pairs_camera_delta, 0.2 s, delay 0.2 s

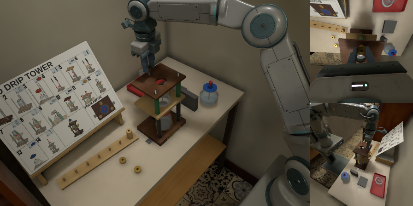R -22 -131 901, 7 71 70, 57 -61 55, 25. Camera 844, -7 -71 -70

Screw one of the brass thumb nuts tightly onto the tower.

position x=+1 y=+10 z=+10 grip=-25
